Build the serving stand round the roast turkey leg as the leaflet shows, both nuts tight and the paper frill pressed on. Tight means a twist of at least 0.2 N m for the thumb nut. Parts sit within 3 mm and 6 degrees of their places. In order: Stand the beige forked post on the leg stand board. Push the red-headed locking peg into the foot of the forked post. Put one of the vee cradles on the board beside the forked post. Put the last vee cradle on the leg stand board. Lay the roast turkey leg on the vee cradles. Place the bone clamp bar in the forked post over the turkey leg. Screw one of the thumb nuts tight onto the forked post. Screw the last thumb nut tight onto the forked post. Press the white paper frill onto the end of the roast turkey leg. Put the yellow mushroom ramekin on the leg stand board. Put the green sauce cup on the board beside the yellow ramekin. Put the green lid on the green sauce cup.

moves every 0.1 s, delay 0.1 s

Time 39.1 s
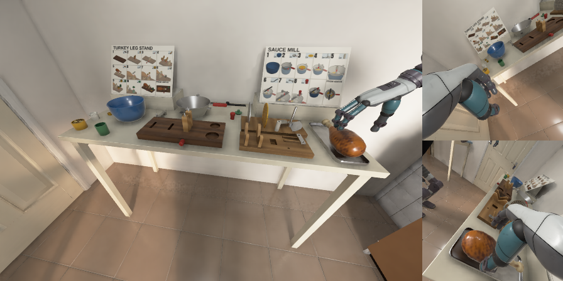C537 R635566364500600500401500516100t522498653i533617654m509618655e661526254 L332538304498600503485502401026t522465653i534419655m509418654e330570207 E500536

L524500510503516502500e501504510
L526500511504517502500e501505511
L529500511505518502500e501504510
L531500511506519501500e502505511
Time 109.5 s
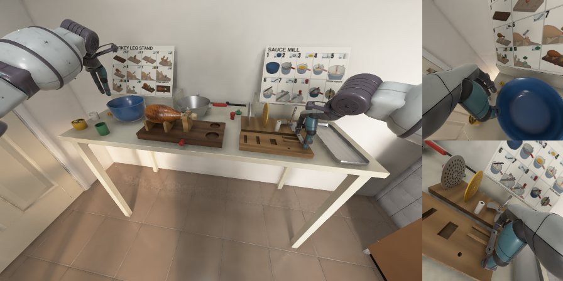C537 R595585374500600500519500598056t521505653i522609655m509555593e661532255 L364554435500600500571500429037t521471653i534413654m509413654e374532305 E500536

Rt500510500i500495500
Rt500504500i500495500
Rt500499500i500498500
Rt500504500i500493500m500500498
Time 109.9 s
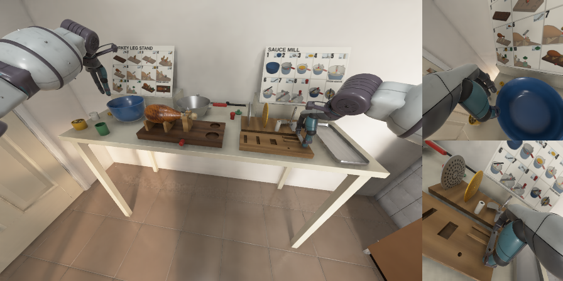C537 R595585374500600500519500598047t522512653i521603655m509555593e661532255 L364554435500600500571500429037t521471653i534413654m509413654e374532305 E500536

Rt500510500i501489500m500499496
R500498500t500512499i501489499
R500492500t500513499i501488499m500500496
R497484500t501513499m500500496
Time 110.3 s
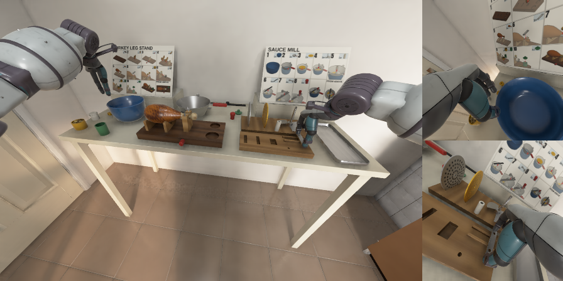C537 R595585374500600500519500598045t521512653i521601655m509554589e661532255 L364554435500600500571500429037t521471653i534413654m509413654e374532305 E500536

R481475503m500500496
R462471507m500500496
R444475511e480486539
R436483512m500500496e474484545
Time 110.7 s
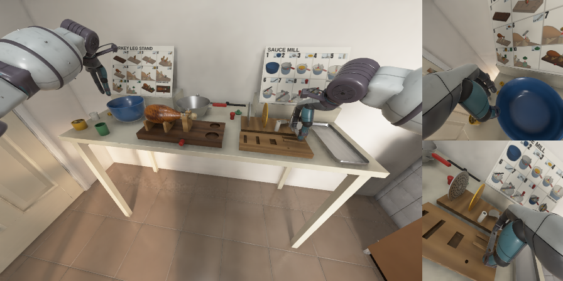C537 R585575375500600500519500598045t522512653i521601655m509554583e659530260 L364554435500600500571500429037t521471653i534413654m509413654e373532305 E500536

R433489512e470485547
R434488512500499500500e467489547
R435488512m500501498e465489545
R435488512e462488544
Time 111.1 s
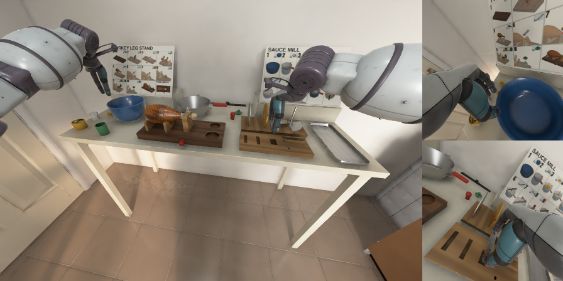C537 R559570380500600500518500598045t522512653i521601655m509554580e647524278 L364554435500600500571500429037t521471653i534413654m509413654e374531305 E500537

R434487512e457485544
R434489511e454488543
R434488512e452489540
R435489512e450489537
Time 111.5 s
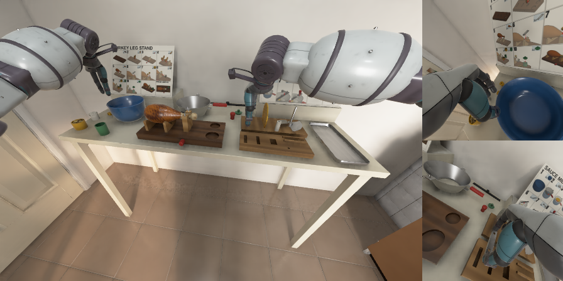C537 R533565385500600500518500598046t522512653i521601655m509555579e631519296 L364554435500600500571500429037t521471653i534413654m509413654e374531305 E500536

R435488512e448488534
R435488511501499500500e447489531
R434488511e444491529
R434488512e442490526
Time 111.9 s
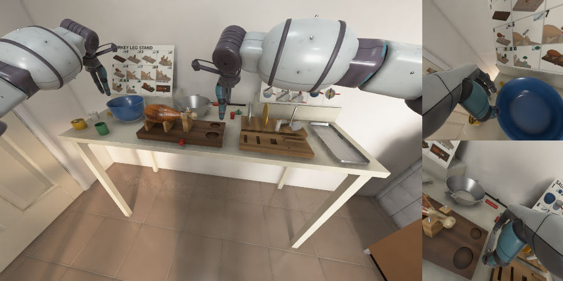C537 R507561389500600500518500598046t522512653i521601655m509555579e610514310 L364554435500600500571500429037t521471653i534413654m509413654e374532305 E500536

R435489512e440490523
R435488512e440489519
R440492510t499512499m500501500
R448497509
